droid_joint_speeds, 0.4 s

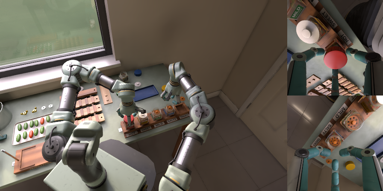R joints 105 6 -103 56 -107 108 131, 608 -40 139, 0 -1 -100, 47 88 -1, 25, tips 0 -21 132, 17 10 132, -18 10 132. L joints 108 35 -102 124 -108 97 -85, 392 130 100, -1 0 -100, -79 -61 1, 63, tips 0 40 145, 34 -20 144, -34 -20 143. Torso joints 260. Base. Camera -30 -196 929, 57 31 -76, 49 -87 1

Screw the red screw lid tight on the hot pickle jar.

[0.00, 0.00, 0.00, 0.00, 0.00, 0.00, 0.00, 0.82, 0.000, 0.000, 0.000, 0.000, 0.000, 0.000, 0.000, 0.000, 0.000, -0.17, 0.03, 0.21, 0.00, -0.14, 0.20, 2.03, 0.54, 0.000, 0.000, 0.000, 0.000, 0.000, 0.000, -0.001, -0.002, 0.000, 0.000, 0.000, 0.000, 0.000]
